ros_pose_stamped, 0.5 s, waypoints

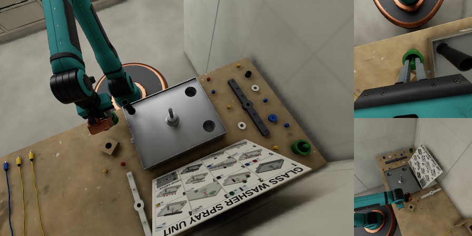R 391 -9 96, 0 0 -100, -11 99 0, 14. Camera 725 220 712, -36 6 -93, 29 95 -6
pose: {position: {x: 0.3915, y: -0.0093, z: 0.0956}, orientation: {x: 0.054, y: -0.999, z: 0.000, w: 0.000}}
gripper: {position: 0.0143}

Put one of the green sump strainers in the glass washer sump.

pose: {position: {x: 0.4196, y: 0.0632, z: 0.2269}, orientation: {x: 0.054, y: -0.999, z: 0.000, w: 0.000}}
gripper: {position: 0.0000}
